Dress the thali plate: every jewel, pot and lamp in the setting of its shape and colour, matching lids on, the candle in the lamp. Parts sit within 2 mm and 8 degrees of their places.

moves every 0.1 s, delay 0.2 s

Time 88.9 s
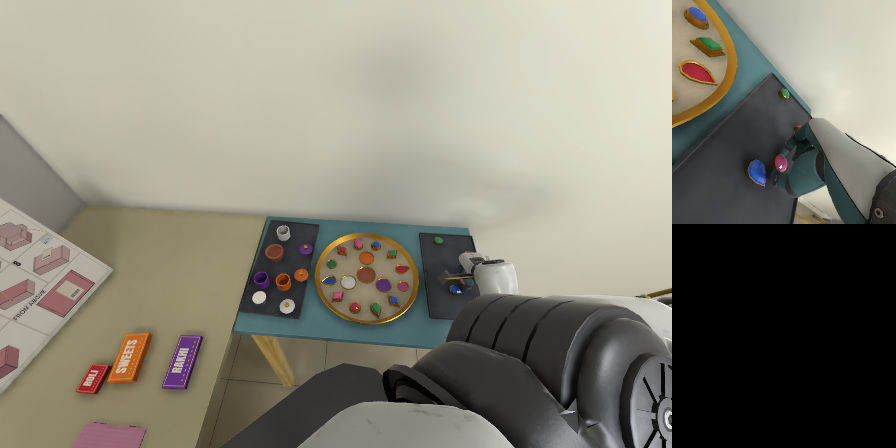C550 R588689358517599498507500600012t515527625i515566626m506544574r490540566l478539559e604586281 E464550

R499497499t501513496i501487496
R499493500501500499500m500500497r500500497l501501497
R499489500t501514496i502487496m500500497r500500497
R497485500m500500497r500500497l500500498
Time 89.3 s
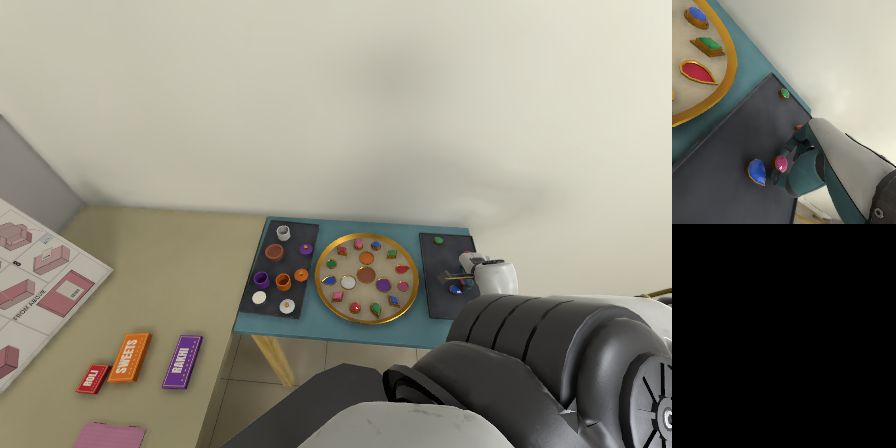C550 R588688358517598499507500600010t515528624i515564625m506544571r490540563l479540557e604585282 E464550

R494483500m500500497r500500497l500500498
R487485499m500500497r500500497l500500498
R479490499
R471494498m500500497r500501497l500501498
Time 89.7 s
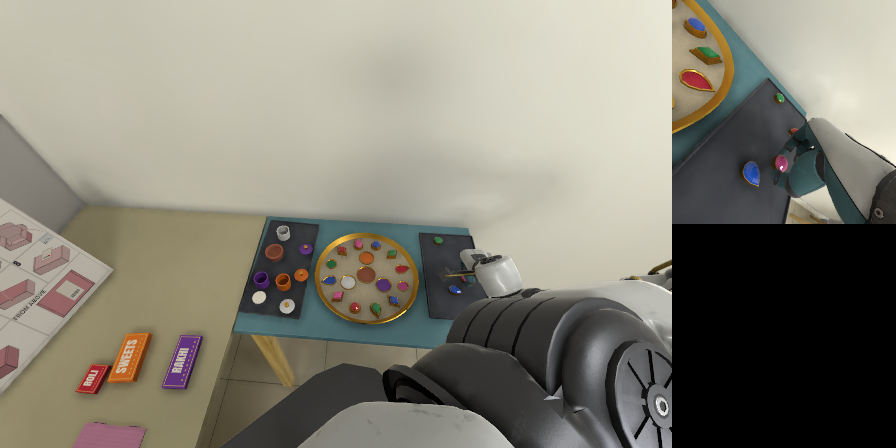C550 R586683358518598499507499600010t515528624i515564625m506544567r490540560l479540554e605574291 E464550

R463496498
R455498497
R448499497t502513497m500501498r500501499l500501498
R441502497
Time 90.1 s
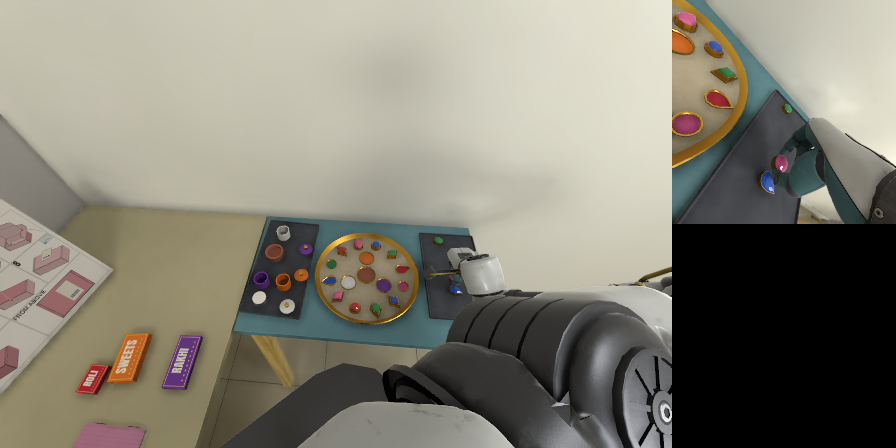C550 R574682357518598499507499600010t515528624i515564625m506544564r490541557l478541552e604586282 E464550

R437504498
R442506498r499501499
R453507498
R471507498
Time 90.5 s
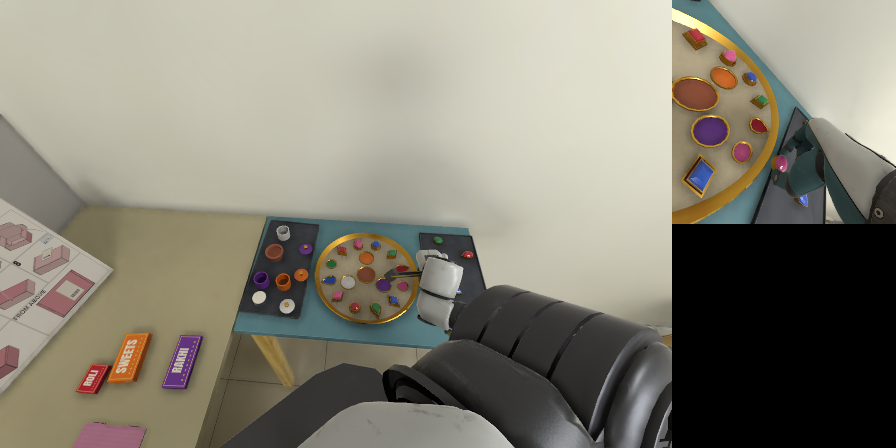C550 R552683356518598499507499600011t515528624i515564625m506545563r490542556l478542551e586614268 E464550

R485505499
R495502499
R498500500
hold
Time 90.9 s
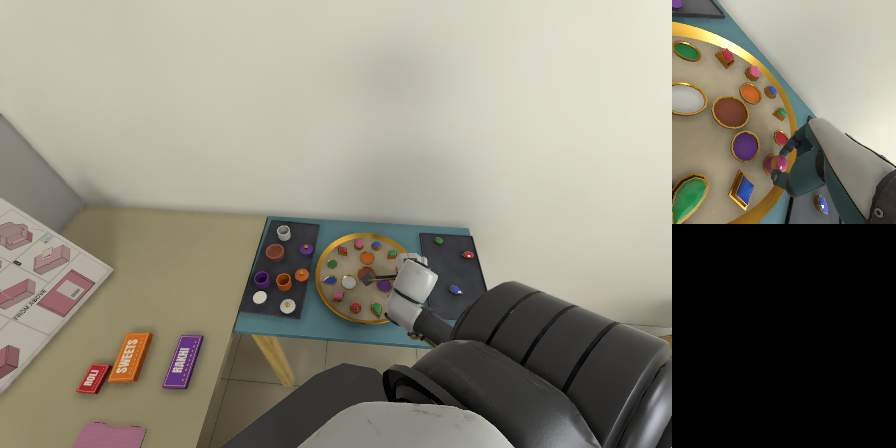C550 R545686355518598499507500600011t515528624i515564625m506545563r490542556l478542551e577622265 E464550

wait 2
R498501500
R498503500499500501500
R498505500
R498505500
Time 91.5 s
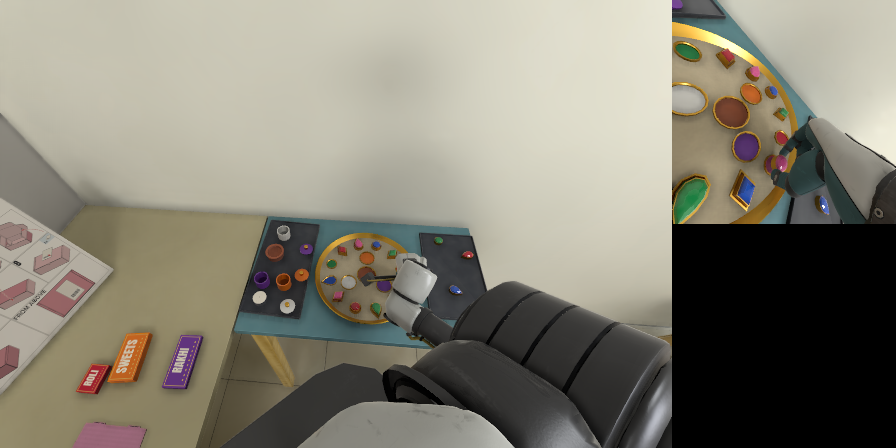C550 R544686355518598499507500600011t515528624i515564625m506545563r490542556l478542551e576622264 E464550

R498505500
R499503500
hold
hold
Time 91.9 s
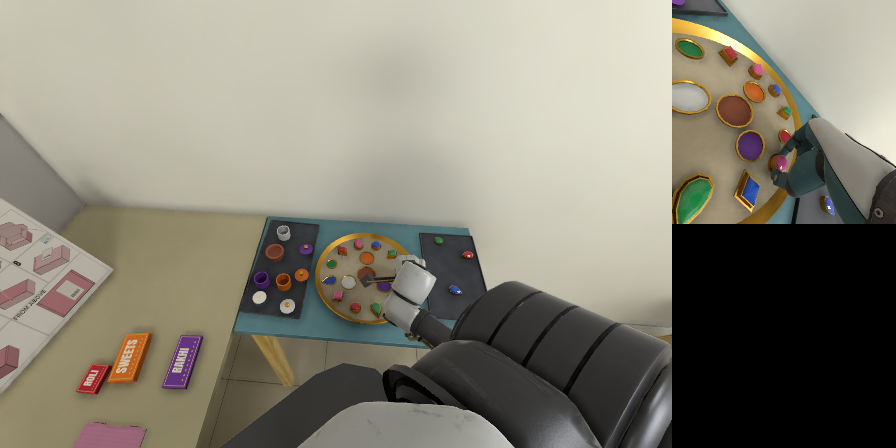C550 R544689355517599498507500600011t515528624i515564625m506545563r490542556l478542551e575623264 E464550

R499500500
hold
hold
hold
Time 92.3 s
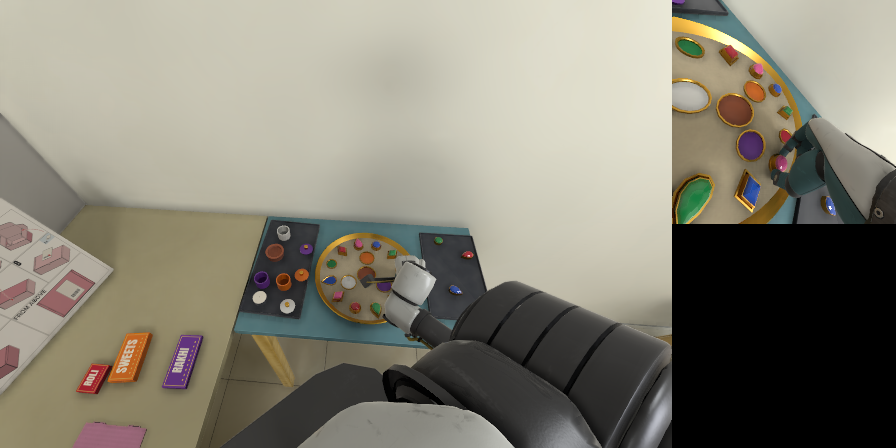C550 R544689355517599499507500600011t515528624i515564625m506545563r490542556l478542551e575623264 E464550

hold
Rt500507499i501494499
R499499500t499500500i500499500
Rt500498500i500502500
R499498500t500496500i500504500
R499495500t501494500i500508500m500500502r500499502l500499501
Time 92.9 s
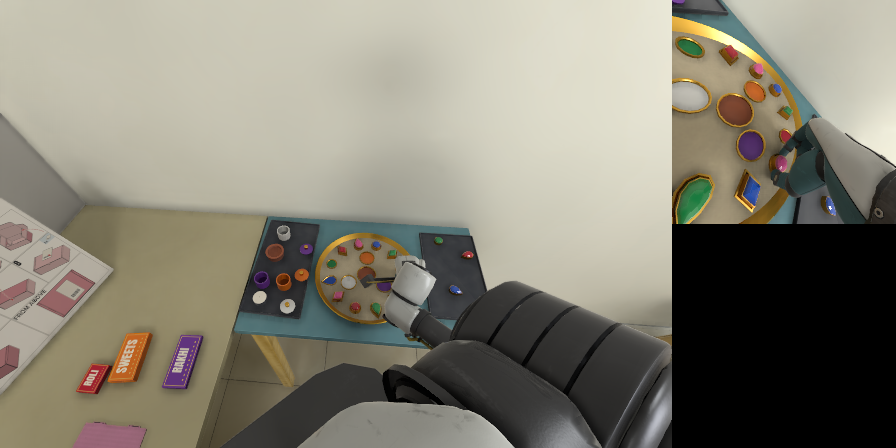C550 R544689355517599498507500600013t515527625i515564625m506545563r490542556l478542551e575623264 E464550

R499490500i500508500m500499505r500498506l501497503
R500485501501501499500t500497500i500504500m500500506r500500505l500499504
R503483502m500500506r500499503l500499503
R512487507500502500500m500500506r500500502l501499506
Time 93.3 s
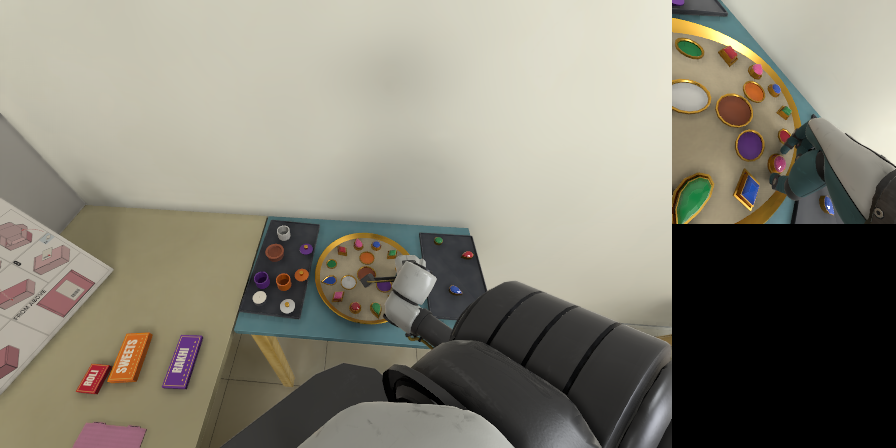C550 R544687355517599498507500600022t515521625i515572625m506544566r490540560l478540553e577622265 E464550

R525493513500504500500m500499505r500500502
R542498521500507500500m500500502r500500502
R556499527500509500500m500500502r500500502
R564498531500509500500r500500502
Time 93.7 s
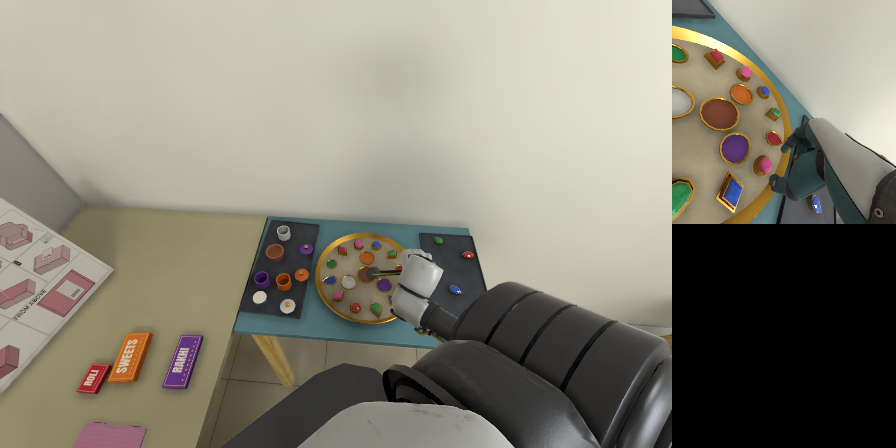C550 R551683358517598498511500599022t515521625i515573625m506544573r490541563l479539559e586615271 E464550

R568498533500510499500r500500502
R567498533500510499500
R565498532500510499500
R556499527500509499500r500500501
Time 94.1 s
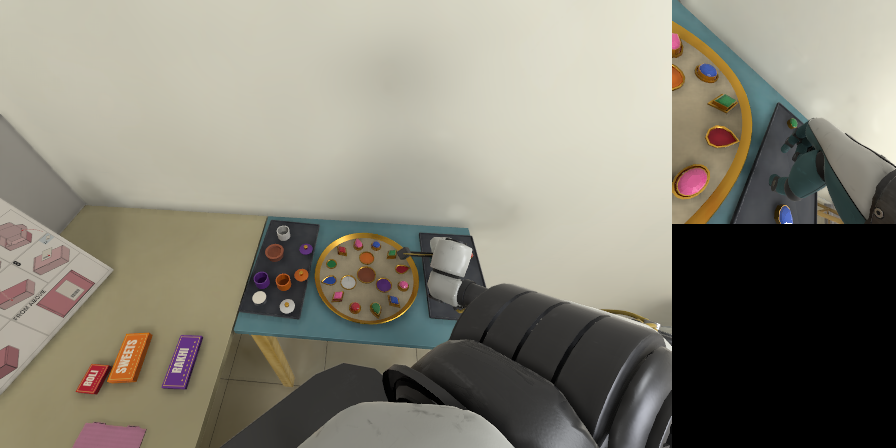C550 R575683370517598496523500597022t515521625i515573625m507544574r490540565l479539559e596598285 E464550

R545499522500507499500
R527500514500504500500
R513499507501502500500
R504499501
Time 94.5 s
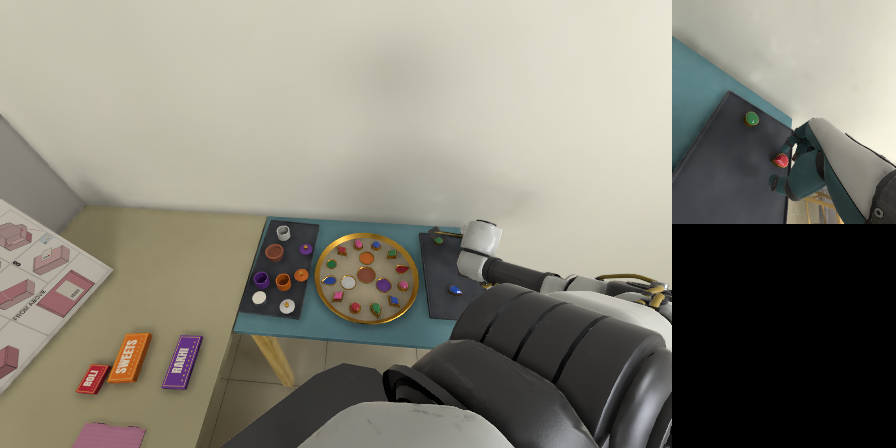C550 R595684380517598494534500594022t515521625i515573625m507544574r490540566l479539559e596595291 E464550

hold
R499499499500500499500
hold
hold
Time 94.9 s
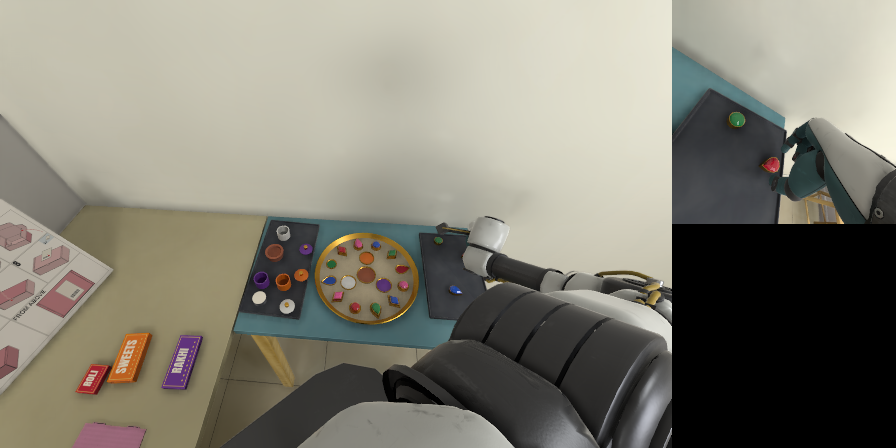C550 R598684381516599494535500594022t515521625i515573625m507544574r490540566l479539559e596596291 E464550

hold
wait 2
R499497499
hold
R499497500
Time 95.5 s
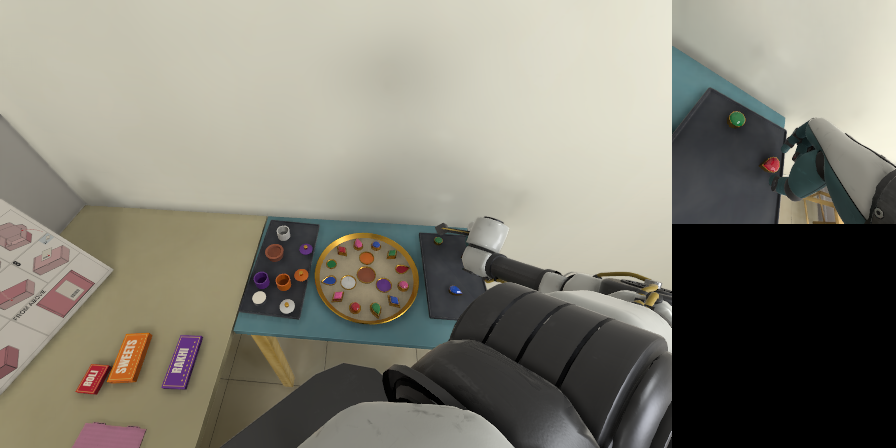C550 R598684381517598494535500594022t515521625i515573625m507544574r490540566l479539559e596596291 E464550

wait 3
R499500499
R499503499
R499507499
R498508500500499501500
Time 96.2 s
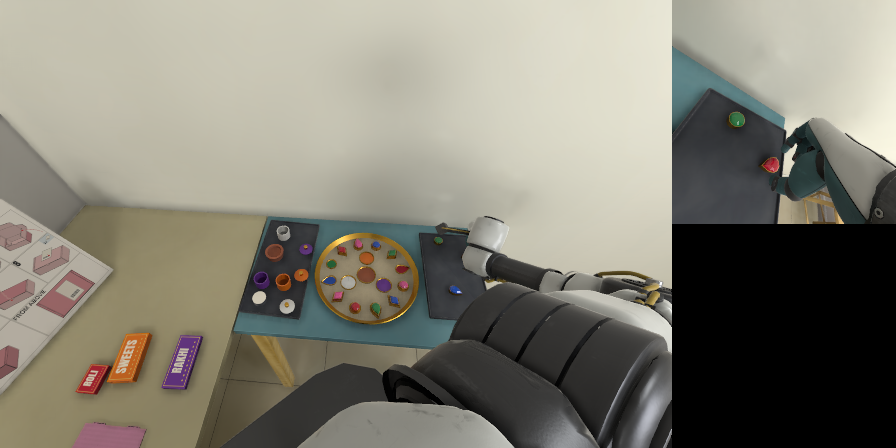C550 R598684381517598494535500594022t515521625i515573625m507544574r490540566l479539559e596597291 E464550

R498508499
R498506500
hold
hold
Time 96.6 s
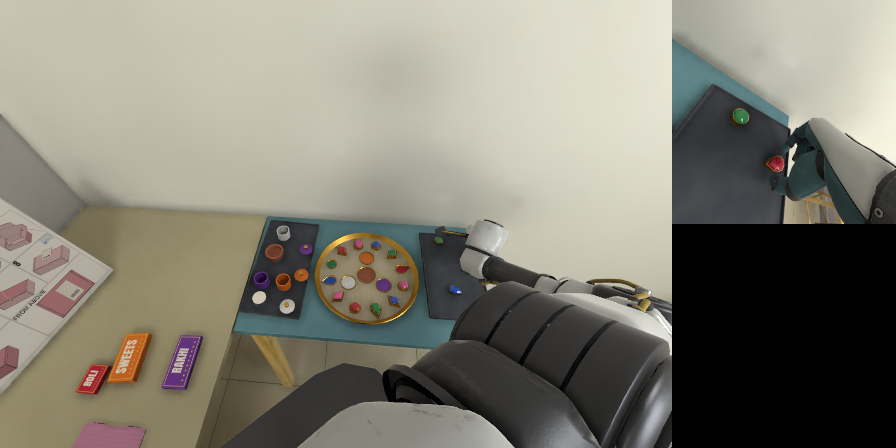C550 R597687381516599494534500594022t515521625i515573625m507544574r490540566l479539559e593601290 E464550

R499498500
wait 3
Rt500506500i500495500
R500499500
Ri500495500
Rt500505500i500495500
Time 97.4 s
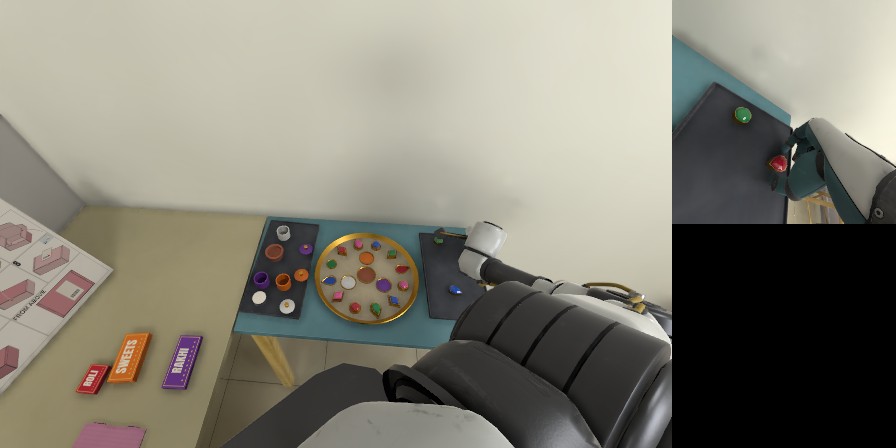C550 R597688381516599494534500594019t515523625i515570625m507544574r490540566l479539559e593601290 E464550

Rt500505500i500495500
Rt500505500i500495500
Rt500503499i500496499
Rt500507497i501492497m500500498r500500498l500501498
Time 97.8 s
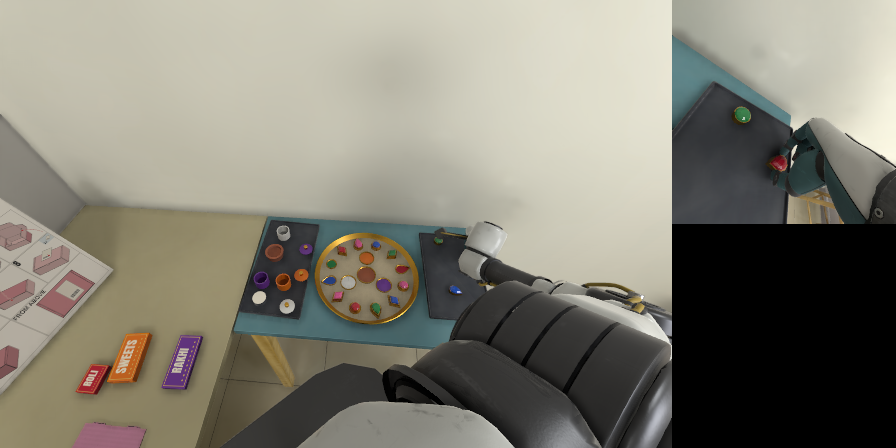C550 R598689381516599494534500594012t515528625i515566626m507544574r490540566l479539559e592602290 E464550

R499499499t501512496i502487496m500500497r500500497l501500497
R499498499t501513496l501500497
R498494499m500500497r500500497l501500497
R496488500500498499500m500500497r500500497
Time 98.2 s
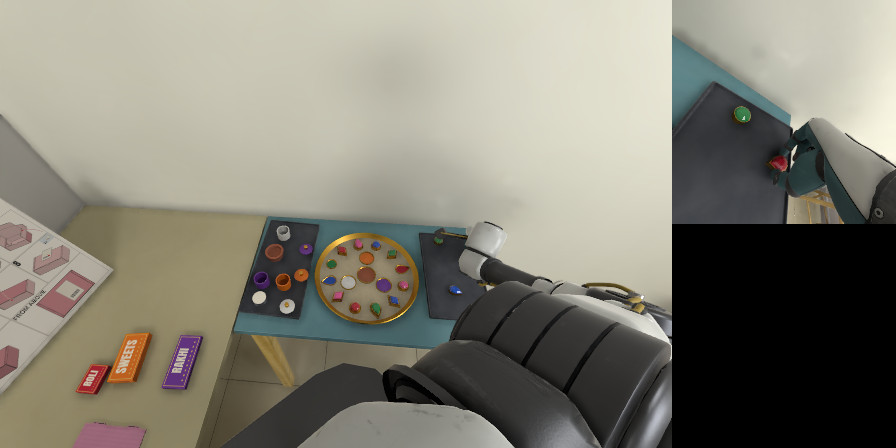C550 R598689381516599494534500594010t515529624i515564625m507544572r490540564l479539557e592602289 E464550

R490483500500493499500m500500497l500500498
R482482499500487500500m500500497r500500497l500500498
R471485497500479500500
R463490495499473500500m500500497r500501497l500501498
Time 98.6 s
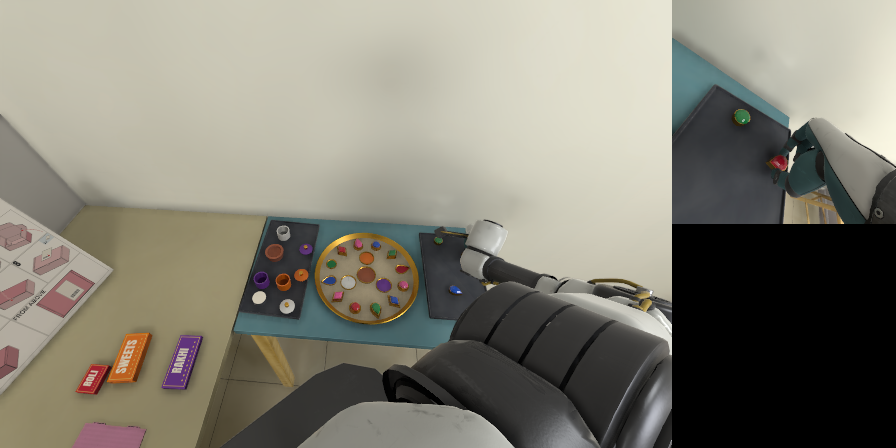C550 R596685381517598495529500596010t516530624i515564625m507544569r490540561l479539555e596596290 E464550

R459495495499469500500
R460497496500467500500m500500497r500501498
R463498496500468500500m500500497r500501498l500501499
R466498495500469500500
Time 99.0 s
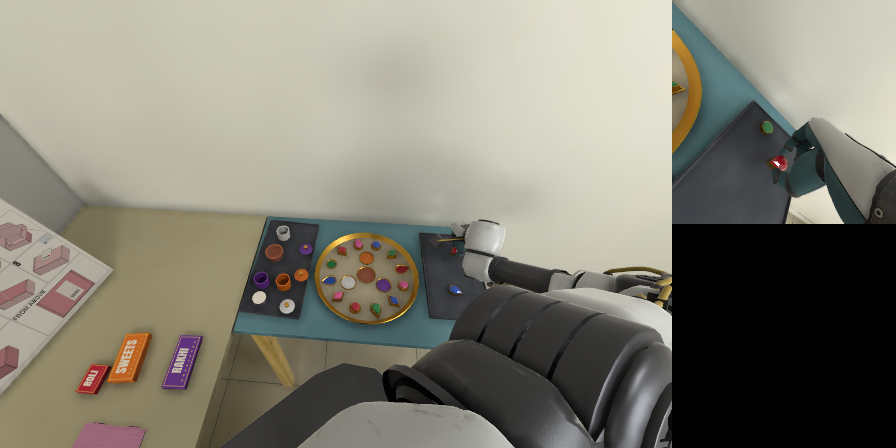C550 R583682380518598501494500600010t516530624i515564625m507544566r490541558l479540552e599591290 E464550

R469498496500471501500
R472498496500472501500t500511497m500501499r499501499l500501499
R475498496500474500500
R476498496500474500500
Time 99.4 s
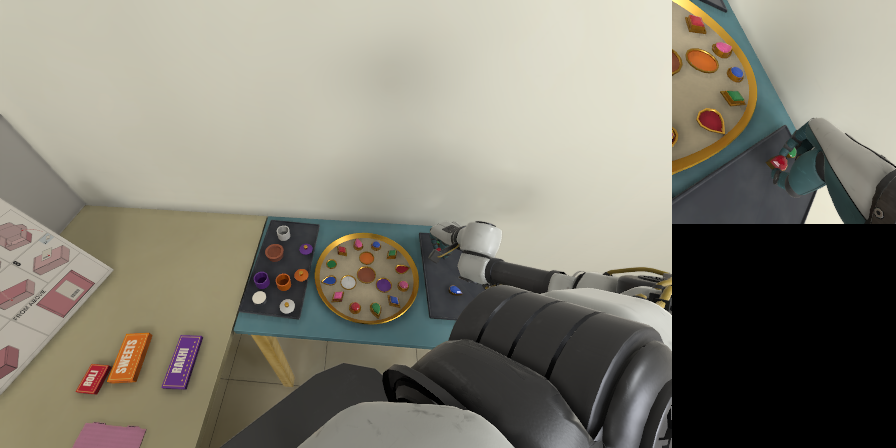C550 R570682378516598508456500590010t516530624i515564625m507544563r490542556l478541551e599591290 E464550

R478498496500474500500
R480498496500474500500
R481498496500474499500
R482498495500475499500
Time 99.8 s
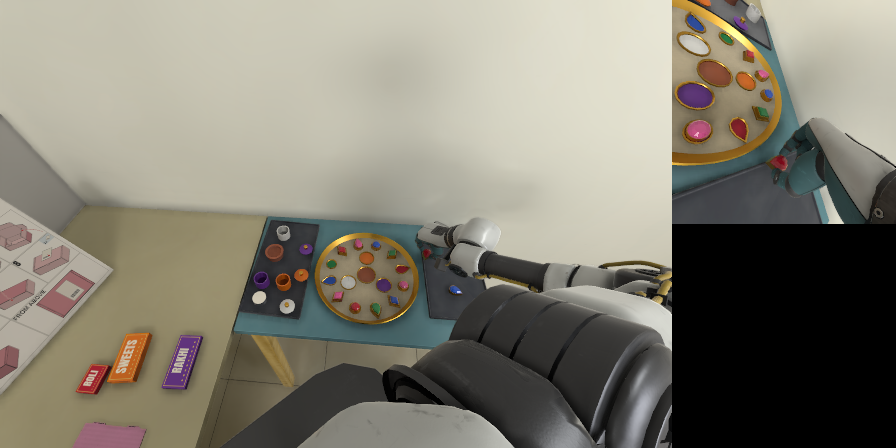C550 R562682377512598513429500570010t515529624i515564625m507545562r490542556l478542551e598589294 E464550

R482497495500474500500
R483498494499474500500
R483498495499473500500
R483498495500472500500
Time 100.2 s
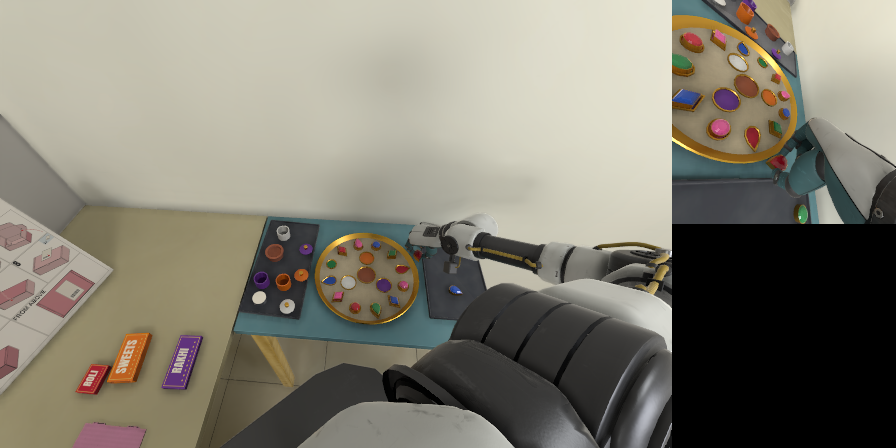C550 R556682376508598516410500543010t515529624i515564625m507545562r490542556l478542551e597587299 E464550

R484498495500470500500
R485498495500470500500
R487498495500468500500
R488498495500467500500
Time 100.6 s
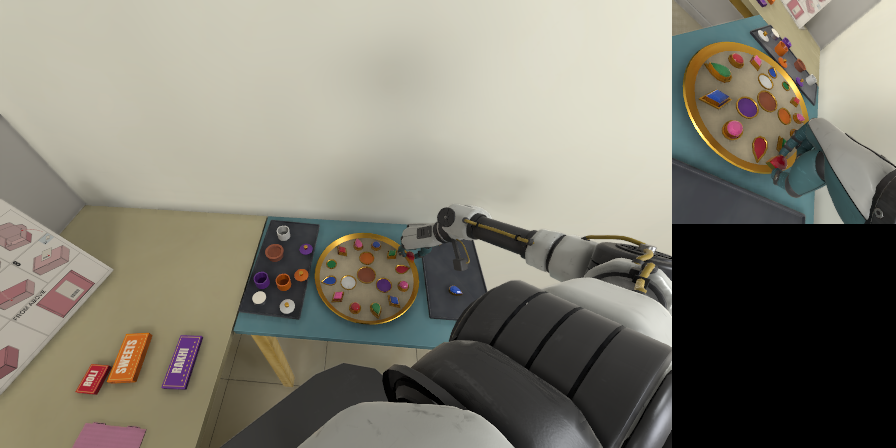C550 R550682374502598518400501507010t515529624i515564625m507545562r490542556l478542551e592593302 E464550

R490498494500465500500
R492499494499463500500
R494499493499461500500
R496499493499461499500
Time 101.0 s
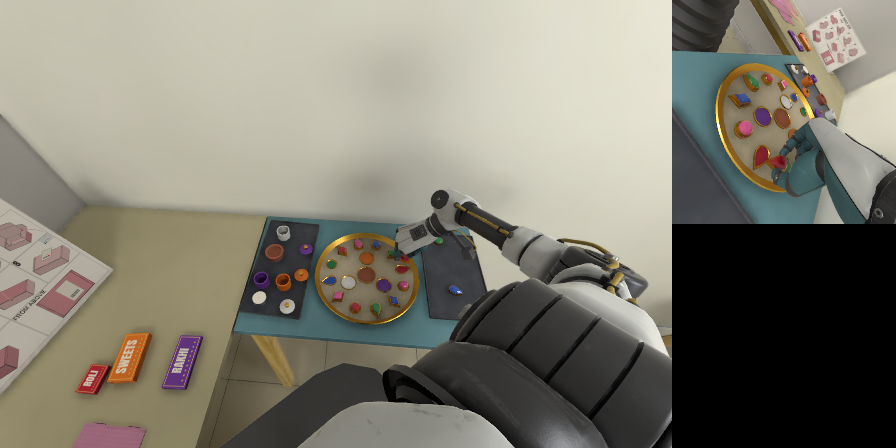C550 R545682373494598517406500465010t515529624i515564625m507545562r490542556l478542551e583601306 E464550

R498501493500461499500
R501504493500462499500
R502506494500467499500
R503507495500474499500
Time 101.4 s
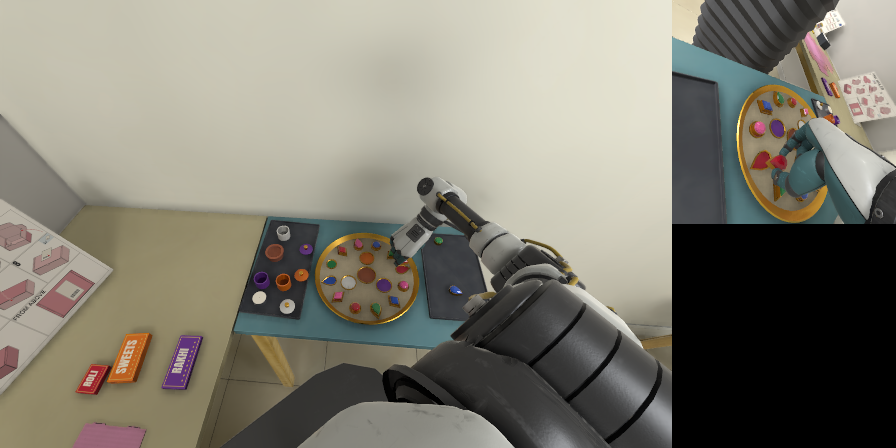C550 R544683370486598512435500424010t515529624i515564625m507545562r490542556l478542551e569609312 E464550

R503505496500484499500
R502504497500491499500
hold
hold
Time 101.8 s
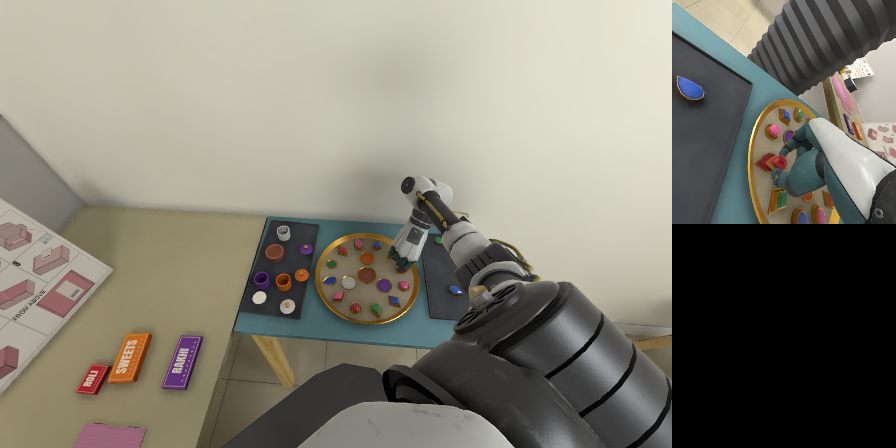C550 R545685368483598507462500408010t515529624i515564625m507545562r490542556l478542551e561611315 E464550

hold
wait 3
R500499498
hold
R500498498
